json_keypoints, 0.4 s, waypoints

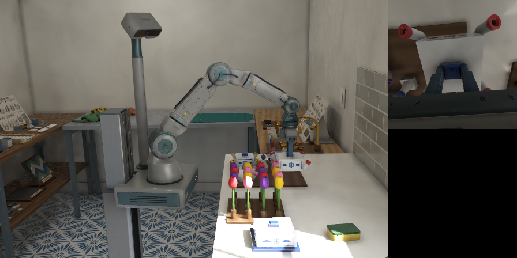R 601 194 1063, 0 1 -100, 10 -100 -1, 30. Base. Camera 520 -1629 1608, -19 96 -23, 98 18 -4
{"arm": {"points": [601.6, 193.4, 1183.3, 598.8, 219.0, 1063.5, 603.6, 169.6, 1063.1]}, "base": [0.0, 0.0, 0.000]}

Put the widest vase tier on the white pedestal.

{"arm": {"points": [634.5, 62.2, 1251.8, 636.5, 72.8, 1131.8, 633.0, 53.1, 1131.7]}}
